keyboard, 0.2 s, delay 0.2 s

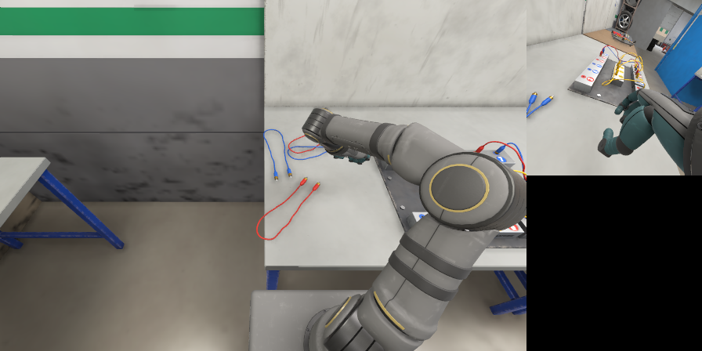R 253 513 491, 10 92 37, 97 -1 -26, 18, tips 14 18 90, 14 61 91, 5 36 63. Base. Head 0 50. Camera 652, 0 77 64, 100 0 0

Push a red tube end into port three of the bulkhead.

> a21 s8 i1 e5
